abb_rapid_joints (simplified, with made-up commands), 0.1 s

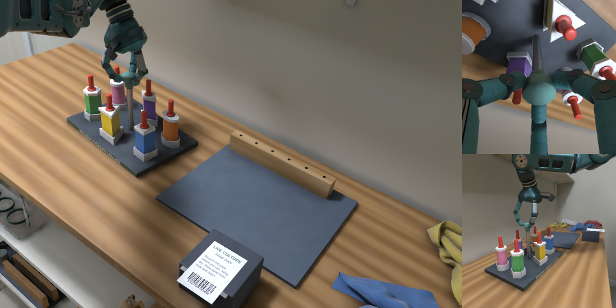R joints -32 60 34 -32 -108 -59, 594 256 185, 11 10 -99, 6 99 11, 33, tips 0 -25 152, 21 12 152, -21 12 152. Torso joints 790. Base. Camera -79 -485 711, 68 41 -61, 58 -81 10
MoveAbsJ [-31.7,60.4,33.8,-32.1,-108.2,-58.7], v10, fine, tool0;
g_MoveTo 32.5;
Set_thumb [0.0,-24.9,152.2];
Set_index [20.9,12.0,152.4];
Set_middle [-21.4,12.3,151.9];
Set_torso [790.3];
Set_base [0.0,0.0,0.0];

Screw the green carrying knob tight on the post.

MoveAbsJ [-31.7,57.5,40.1,-33.8,-107.3,-66.7], v300, fine, tool0;
g_MoveTo 32.4;
Set_thumb [0.0,-25.9,152.2];
Set_index [20.9,12.0,151.4];
Set_middle [-22.4,12.4,151.9];
Set_base [0.1,0.0,0.0];
